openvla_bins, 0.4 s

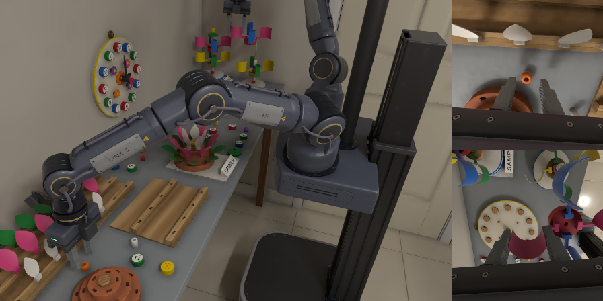R 43 -520 1540, -4 85 53, 99 12 -11, 49. L -323 238 800, -4 85 53, 34 -49 81, 36. Base. Camera 680, 4 -85 -53

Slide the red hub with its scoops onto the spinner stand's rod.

162 82 159 130 114 119 91 128 128 128 128 128 128 83 128 128 128
